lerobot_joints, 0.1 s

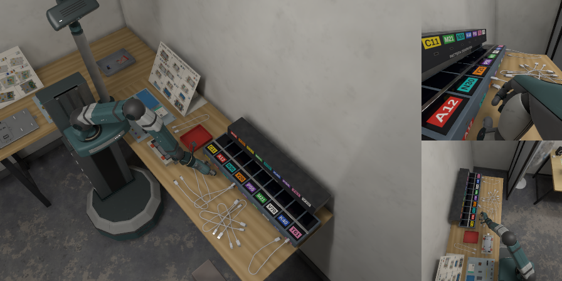R joints -38 58 100 -30 56, 549 434 53, 2 65 -76, 100 -5 -2, 14, tips 17 26 107, 17 67 108, 7 44 74. Torso joints 711. Base. Camera 1323 -140 1703, -46 34 -82, 63 78 -3
{"j1.pos": -38.3, "j2.pos": 58.4, "j3.pos": 100.0, "j4.pos": -30.1, "j5.pos": 55.6, "grip.pos": 15, "thumb_x.pos": 17.0, "thumb_y.pos": 26.0, "thumb_z.pos": 106.8, "index_x.pos": 17.3, "index_y.pos": 67.5, "index_z.pos": 108.0, "middle_x.pos": 6.6, "middle_y.pos": 43.6, "middle_z.pos": 74.4, "t1.pos": 710.6, "forward.pos": 0.0, "left.pos": 0.0, "turn_left.pos": 0.0}

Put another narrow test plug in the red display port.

{"j1.pos": -39.1, "j2.pos": 56.7, "j3.pos": 100.9, "j4.pos": -26.2, "j5.pos": 42.3, "grip.pos": 15, "thumb_x.pos": 16.9, "thumb_y.pos": 25.8, "thumb_z.pos": 106.8, "index_x.pos": 17.3, "index_y.pos": 67.6, "index_z.pos": 108.1, "middle_x.pos": 6.6, "middle_y.pos": 43.6, "middle_z.pos": 73.7, "t1.pos": 710.7, "forward.pos": -0.1, "left.pos": 0.0, "turn_left.pos": 0.0}
